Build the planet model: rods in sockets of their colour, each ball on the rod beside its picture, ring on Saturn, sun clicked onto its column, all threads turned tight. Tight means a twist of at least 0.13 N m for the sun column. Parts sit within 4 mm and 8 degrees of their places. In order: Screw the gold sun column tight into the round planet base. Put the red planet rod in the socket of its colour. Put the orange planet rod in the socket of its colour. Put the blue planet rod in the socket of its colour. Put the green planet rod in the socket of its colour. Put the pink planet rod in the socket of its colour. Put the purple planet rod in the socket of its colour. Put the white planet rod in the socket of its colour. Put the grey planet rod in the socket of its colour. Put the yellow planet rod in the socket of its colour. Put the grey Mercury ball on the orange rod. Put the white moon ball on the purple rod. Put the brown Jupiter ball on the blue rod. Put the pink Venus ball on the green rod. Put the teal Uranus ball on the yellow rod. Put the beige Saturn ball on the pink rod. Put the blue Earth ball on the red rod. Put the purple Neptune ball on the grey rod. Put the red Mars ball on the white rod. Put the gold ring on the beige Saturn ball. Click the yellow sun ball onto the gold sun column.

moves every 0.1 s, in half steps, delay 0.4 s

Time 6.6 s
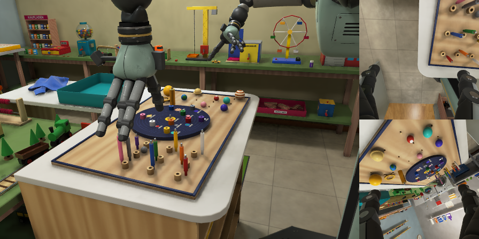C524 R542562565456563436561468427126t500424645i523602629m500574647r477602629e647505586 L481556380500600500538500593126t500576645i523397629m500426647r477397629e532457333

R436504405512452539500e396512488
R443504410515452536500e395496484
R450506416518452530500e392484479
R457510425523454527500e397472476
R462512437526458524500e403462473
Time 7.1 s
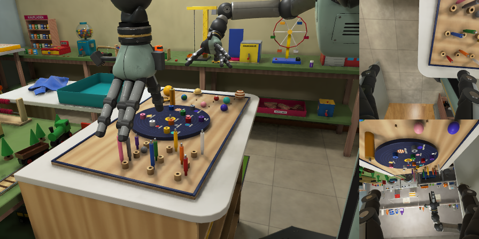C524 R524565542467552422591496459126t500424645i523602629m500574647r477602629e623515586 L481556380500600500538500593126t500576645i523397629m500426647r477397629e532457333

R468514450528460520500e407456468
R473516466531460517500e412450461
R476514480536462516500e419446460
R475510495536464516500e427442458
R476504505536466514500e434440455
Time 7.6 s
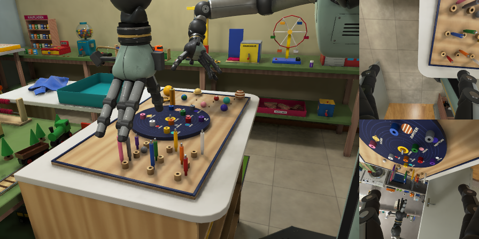C524 R509568519488562422595529508126t500424645i523602629m500574647r477602629e595510580 L481556380500600500538500593126t500576645i523397629m500426647r477397629e532457333

R476500517538468512500e441436453
R476494528538472512500e450438455 Le497500503
R479486532535474509500e457442454
R478480538535476509500e463440455
R479482541533478509500e468450456
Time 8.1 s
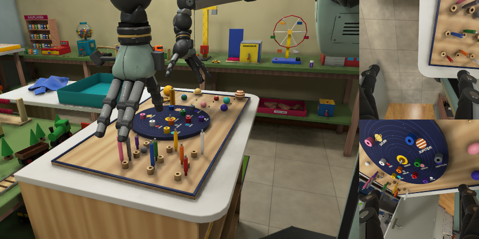C524 R502572516502583445581531550126t500424645i523602629m500574647r477602629e575495570 L481556380500600500538500593126t500576645i523397629m500426647r477397629e532457333

R477474542531480509500e476450460
R481472539527484506500
R484470537525486505500
R487472534522488505500
R489474530518490504500
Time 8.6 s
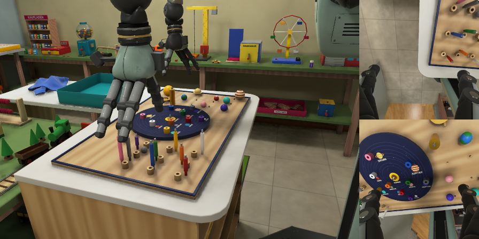C524 R495569526503597475563518575126t500424645i523602629m500574647r477602629e565479559 L481556379500600500538500593126t500576645i523397629m500426647r477397629e532457333

R491478525514492503500e489478475
R494482517512494502500e490480478
R498488510508496502500
R501494504
hold
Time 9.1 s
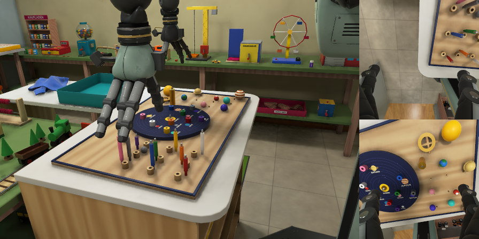C524 R490562536501600495553504584126t500424645i523602629m500574647r477602629e562470552 L481556379500600500538500593126t500576645i523397629m500426647r477397629e532457333

hold
hold
hold
hold
R506498501
R508498502
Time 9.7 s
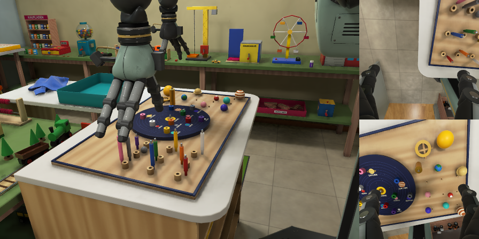C524 R489560538500600500551500586126t500424645i523602629m500574647r477602629e561467549 L481556380500600500538500593126t500576645i523397629m500426647r477397629e532457333

hold
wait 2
R502524500502500500500t500503500m500497500 L505488503500490500500t500497500m500504500
R502552500502500498500t500507500m500493500 L510478508500480500500t500493500m500507500
R504574501505500497500t500510500m500490500 L515476515500472500500t500490500m500510500
R502578500t500511500m500490500 L516478520500466500500t500489500m500510500
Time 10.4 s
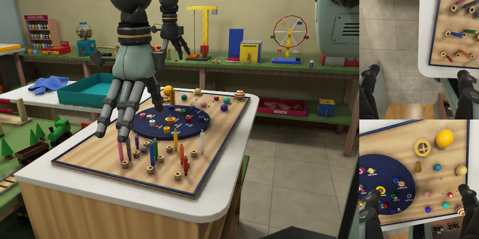C524 R490560538500600500551500586126t500424645i523602629m500574647r477602629e561467550 L481556380500600500538500593126t500576645i523397629m500426647r477397629e532457333

R502566500502500498500t500510500m500490500 L518480520500464500500t500490500m500511500e500484510
R504546501t500508500m500489500 L520480521500464500500t500492500m500511500e503474515
R504522501502500500500t500506499m500489499 L522484521500464500500t500494500m500511500e501480513
Rt500506499m500489499 L522484521500462500500t500494499m500511500
Rt500506500m500489500 L522486521500464500500t500494499m500511500
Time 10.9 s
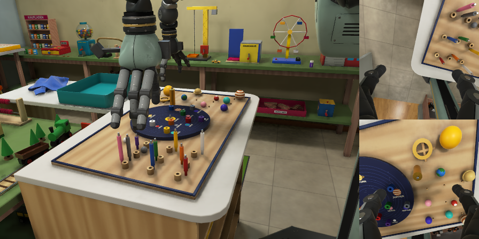C524 R490576538502600503551497586109t500435645i523602629m500562647r477602629e558475548 L483551383500600500515500599109t500565645i523397629m500438647r477397629e533456333

Rt500507500m500489500 L520486521500464500500t500493499m500511500
Rt500508500m500489501 L520488521500462500500t500492500m500511500
Rt500509500m500488500 L520488523500462500500t500491500m500512500
Rt500509500m500488500 L522490523500464500500t500491500m500512500
Rt500509500m500488500 L522492521500464500500t500491500m500512500
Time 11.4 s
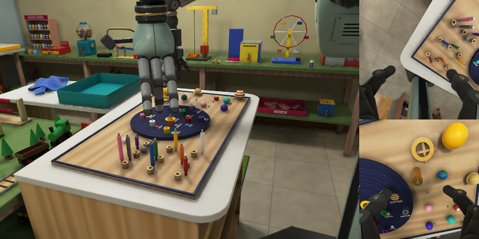C524 R490581538503600504551496586086t500444645i523602629m500548646r477602629e556479547 L488548388500600500484500599086t500556645i523397629m500452647r477397629e534452334

Rt500509500m500490500 L521496519500466500500t500491500m500512500
Rt500509500m500495500 L519500518502470500500t500491500m500506500
Rt500509500m500496500 L513504515502476500500t500490500m500505500
Rt500511500 L509508508500482498500t500489500
Rt500512500 Lt500488500
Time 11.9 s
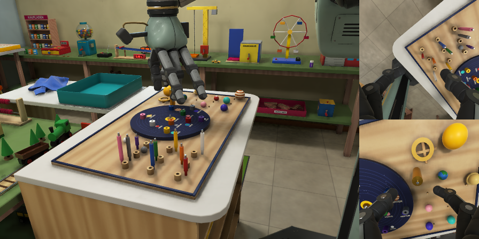C524 R490581538503600504551496586056t500455645i523602629m500530647r477602629e556479547 L493545394500600500448500585056t500544645i523397629m500471647r477397629e534451336

Rt500504499m500494498 L503500503500498500500t500497499i500501501m500505498r500501501
Rt500514496i500496503m500478492r500496503 Lt500487496i500504504m500521492r500504504
Rt500503499i500501500m500501500r500501500 Lt500498500i500500501m500499500r500500501
Rt500504499i500501500m500499500r500501500 Lt500496501
Rt500499502m500512504
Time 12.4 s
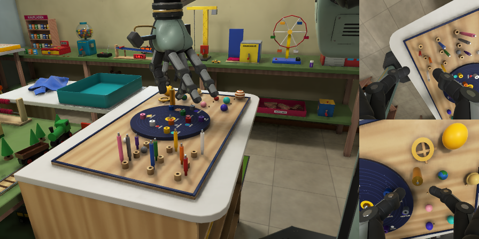C524 R490581538503600504551496586038t500469645i523602629m500524647r477602629e556479547 L495547396500600500434500576036t500531645i523397629m500477647r477397629e533451337

L504496501i500499499r500499499
Rt500500501 Lt500499500
Ri500501499r500501499
Li500498498r500498498
hold
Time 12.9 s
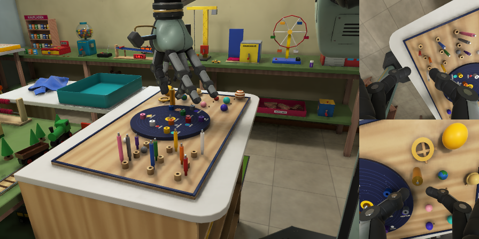C524 R490580538503600504551496586028t500474644i523602629m500520646r477602629e556479547 L495547396500600500435500576030t500526645i523399630m500478646r477399630e533451337

Ri500502498r500502498
R502512502500500502500
R499536504
R499546504
R500540502
R502524500500500502500 L504498501
R504514501
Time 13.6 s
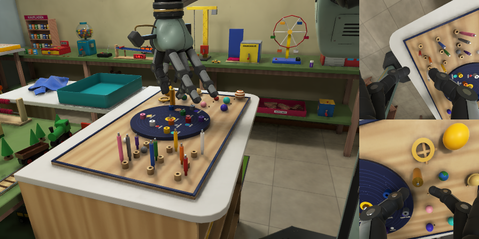C524 R489582538502600504551496586032t500474645i523601631m500524647r477601631e556479547 L495547396500600500435500576030t500525645i523399631m500477647r477399631e533451336

R504506501
hold
hold
hold
Rt500504500i500502498m500496500r500502498
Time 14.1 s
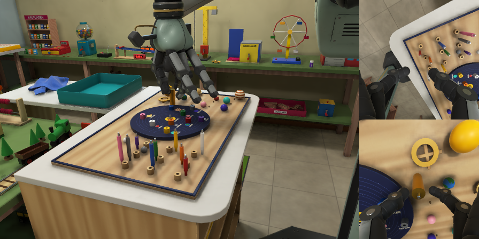C524 R489591538501600503551496586032t500474645i523601631m500524647r477601631e555485546 L495547396500600500435500576030t500525645i523399631m500477647r477399631e533451336

Rt500505500m500495500
Rt500505500m500495500
Rt500505500m500495500
Rt500505500m500495500
Rt500505500m500495500
Rt500502499m500496498
Rt500508497i500500499m500487495r500500499
